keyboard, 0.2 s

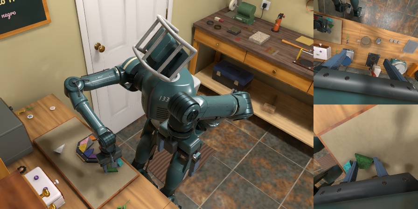R -180 1122 746, 0 100 -1, -81 -1 -58, 46. L 82 645 463, 0 100 0, 72 0 -70, 110. Base. Camera 1161, 3 68 73, 100 -4 0

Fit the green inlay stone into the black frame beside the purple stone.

R> a8 r19 w8 x4
